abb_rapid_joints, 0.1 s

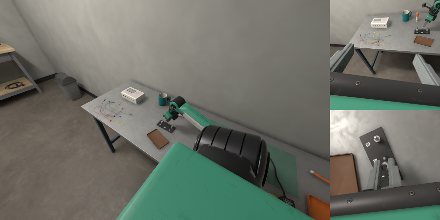R joints -15 41 25 106 -138 82 7, 447 -598 77, 36 -9 -93, -24 -97 0, 13. L joints 57 42 -32 122 -92 63 -26, 538 79 504, 33 -87 -37, -91 -19 -37, 110. Torso joints 729. Camera 103 -70 728, 43 -61 -66, -82 -58 0
T_ROB_R: MoveAbsJ [-15.1,41.3,24.9,106.2,-137.5,81.6,6.6], vmax, fine, tool0;
T_ROB_R: g_MoveTo 12.6;
T_ROB_L: MoveAbsJ [57.5,41.7,-31.8,122.5,-91.8,63.1,-25.7], vmax, fine, tool0;
T_ROB_L: g_MoveTo 110.0;
Set_torso [729.1];

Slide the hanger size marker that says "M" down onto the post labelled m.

T_ROB_R: MoveAbsJ [-15.0,41.4,24.8,106.0,-137.5,81.6,6.5], vmax, fine, tool0;
T_ROB_R: g_MoveTo 0.0;
